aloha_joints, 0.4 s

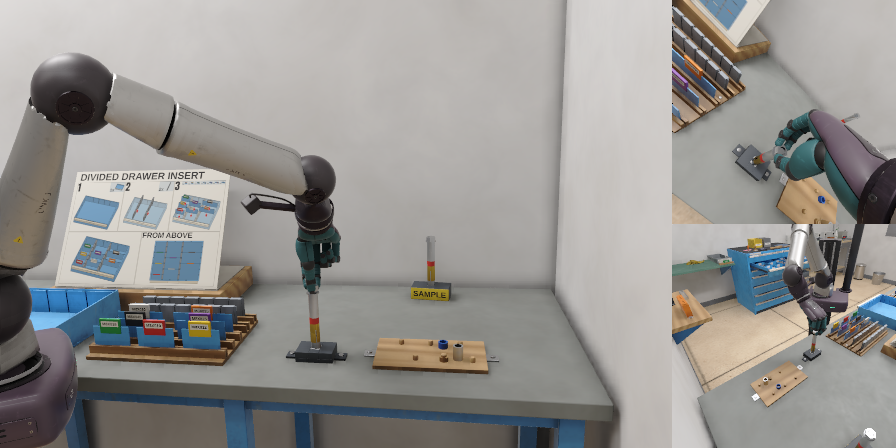R joints 37 35 41 88 16 53 -81, 566 35 144, 0 -1 -100, 37 93 -1, 10, tips 15 36 123, 24 60 124, 6 63 125, -10 40 63, -21 40 57. Torso joints 649. Base. Camera 247 -913 473, 36 91 -21, 93 -37 -4
[0.649, 0.605, 0.711, 1.535, 0.281, 0.933, -1.414, 0.11, 0.015, 0.036, 0.123, 0.024, 0.060, 0.124, 0.006, 0.063, 0.125, -0.010, 0.040, 0.063, -0.021, 0.040, 0.057, 0.649, 0.000, 0.000, 0.000]

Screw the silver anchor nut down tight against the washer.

[0.327, 0.318, 0.351, 1.823, 0.226, 0.413, -0.518, 0.00, 0.018, 0.062, 0.111, 0.021, 0.048, 0.120, 0.005, 0.046, 0.117, -0.010, 0.040, 0.059, -0.021, 0.040, 0.055, 0.650, 0.000, 0.000, 0.000]
